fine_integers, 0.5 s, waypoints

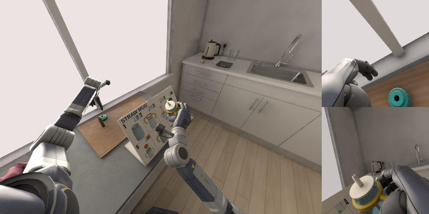R 531 20 263, 83 43 -35, 56 -62 55, 53, tips 15 14 124, 21 82 126, 4 82 125, -12 79 121, -27 78 109. L 615 554 141, 0 -1 -100, -35 -94 1, 76, tips 15 -1 125, 24 -92 125, 6 -92 126, -10 -41 66, -22 -39 60. Base. Head 10 40. Camera 118 16 628, 75 13 -65, 17 -99 0
53126,1978,26340,21388,13253,17326,5336,1521,1381,12407,2100,8208,12566,408,8225,12546,-1238,7942,12130,-2741,7826,10948,61502,55377,14057,30834,-5612,8,7633,1510,-84,12466,2367,-9222,12546,648,-9213,12575,-964,-4063,6597,-2151,-3885,5967,0,0,0,1668,7011

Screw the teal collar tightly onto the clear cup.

53088,1876,26440,21384,13253,17331,3844,1666,3760,11935,1987,6800,12420,519,7366,12331,-1238,7842,12130,-2738,7813,10949,61632,55804,7857,30871,-5604,63,7611,1516,-91,12468,2359,-9196,12538,644,-9229,12576,-967,-4052,6577,-2133,-3885,5970,9,-7,-11,1639,7013
